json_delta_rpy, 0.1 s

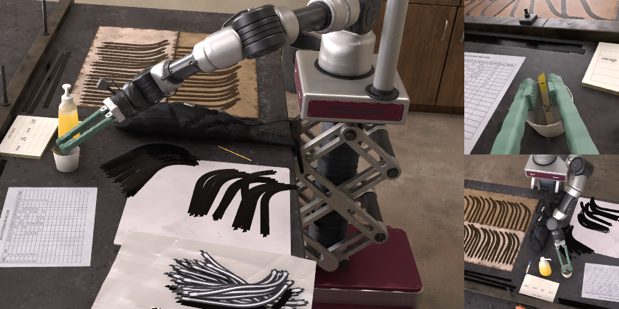R 755 325 69, 76 44 -47, 50 -86 0, 12. Camera 400 1936 1037, -3 -86 -52, -100 -1 7

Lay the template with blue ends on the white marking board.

{"arm": {"position": {"x": -7.0, "y": -5.7, "z": 12.0}}}
